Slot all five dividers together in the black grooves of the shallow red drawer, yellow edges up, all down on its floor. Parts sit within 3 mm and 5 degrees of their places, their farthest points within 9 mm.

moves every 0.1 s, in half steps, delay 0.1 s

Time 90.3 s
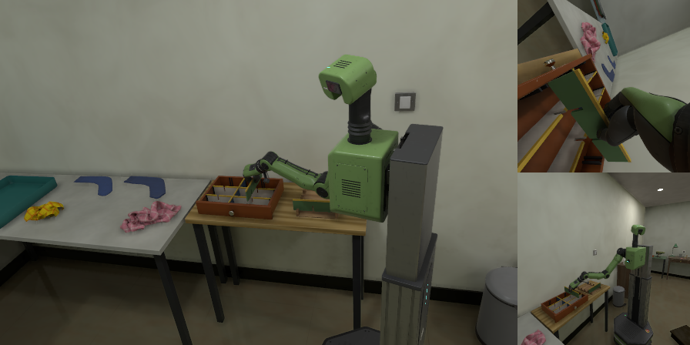C528 R464732665506584554404489527000t515539624i525553625m506554625r490538561e544705593

R500512504498502501500
R500516500
R499516498
R499514498
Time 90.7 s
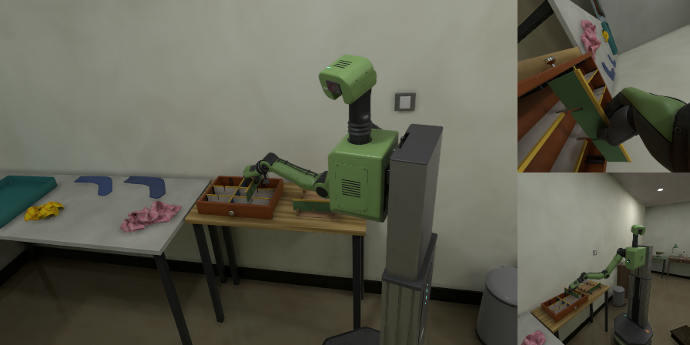C528 R464735665506585553405489528000t515539624i525553625m506554625r490538561e544705593

R500510500
R500510500
R500508500500500500500
hold
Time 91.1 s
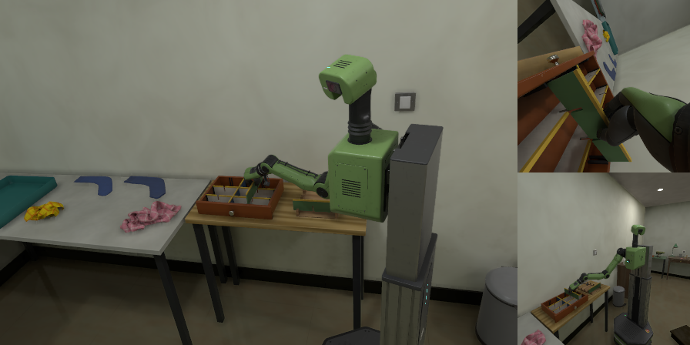C528 R464737665505585553405489528000t515539624i525553625m506554625r490538561e544705593

hold
hold
R498504494499500503500
R498506488
R498508490
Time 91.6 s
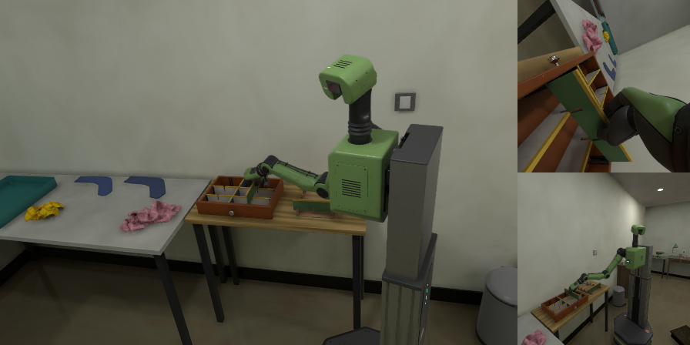C528 R464737664505585552405488528000t514539624i525553625m506554625r490538561e545706592

R498508494
R500508506502500499500
R504510518504500499500
R506512515
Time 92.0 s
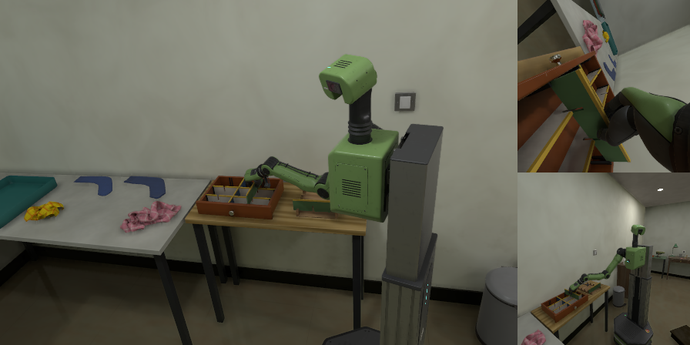C528 R464739665505585553405488528000t515539624i525553625m506554625r490538561e545705593

R502514506500500500500
R497516493496500501500
R496514484494500502500
R497512486
